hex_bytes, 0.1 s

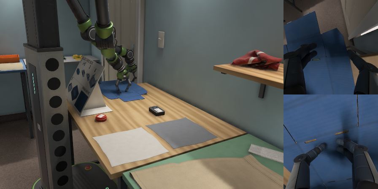R -121 518 1643, 0 100 0, -96 0 -28, 26, tips 0 -21 145, 12 21 147, -12 21 147. L -111 506 1885, -33 90 27, 94 30 16, 77, tips 0 51 145, 12 -44 147, -12 -44 147. Base. Camera 537, 1 32 95, 100 -3 0

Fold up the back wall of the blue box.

800800800800800800C518008008008008008008008008007DF8017DF8017E47FB88B8007F3800800800800800800800800800800
